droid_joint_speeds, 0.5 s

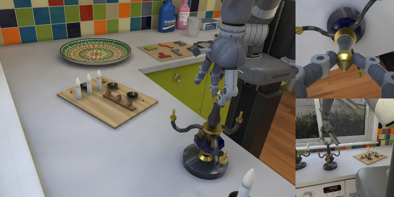R joints -62 31 -36 84 -4 84 108, 534 360 257, 0 3 -100, -32 -95 -2, 21, tips 0 -23 175, 30 107 171, 0 21 177, -30 106 171. Torso joints 834. Camera 1015 836 609, -40 -76 -50, -90 44 5

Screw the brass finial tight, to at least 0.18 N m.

[-0.31, 0.12, -0.46, 0.04, 0.23, 0.03, 1.68, 0.96, 0.000, 0.000, 0.000, 0.000, 0.000, 0.000, 0.000, 0.000, 0.000, 0.000, 0.000, 0.000, 0.000]
